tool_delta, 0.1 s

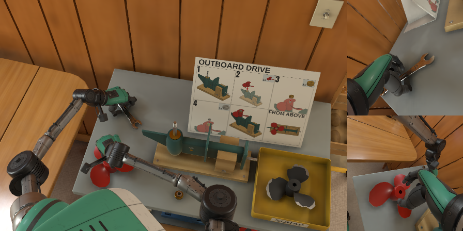R -232 1337 640, 0 100 0, -48 0 88, 49, tips 14 15 124, 24 78 125, 6 79 126, -10 40 66, -22 39 60. L -196 1415 882, 13 99 7, -85 14 -50, 15, tips 18 -26 106, 17 -68 108, 7 -43 74, -10 -40 66, -22 -39 60. Base. Camera 1417, 0 86 52, 100 1 0

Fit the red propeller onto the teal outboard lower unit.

R500500502500500502499t500500500i500500500r500500499l500499500 L500500500500500500500t500500500i501500500m500500500r500500500l500499499 B500500500
